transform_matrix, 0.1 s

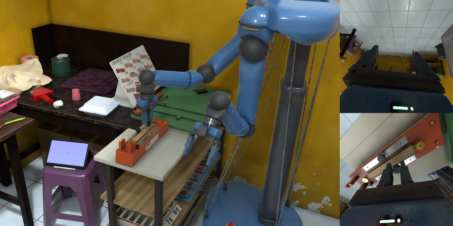R 537 189 125, 0 -1 -100, -56 -83 1, 23. L 227 544 198, 23 52 -82, -91 41 0, 94. Base. Camera 63 1641 932, 22 -87 -45, -97 -25 2
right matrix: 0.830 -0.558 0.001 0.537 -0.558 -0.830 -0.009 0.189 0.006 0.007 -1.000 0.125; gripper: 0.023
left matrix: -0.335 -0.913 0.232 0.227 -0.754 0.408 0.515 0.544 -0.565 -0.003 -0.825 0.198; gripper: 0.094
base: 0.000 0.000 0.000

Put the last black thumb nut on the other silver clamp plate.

right matrix: 0.892 -0.453 0.004 0.527 -0.453 -0.892 0.003 0.215 0.002 -0.004 -1.000 0.124; gripper: 0.000
left matrix: -0.335 -0.913 0.233 0.227 -0.754 0.408 0.515 0.544 -0.565 -0.003 -0.825 0.198
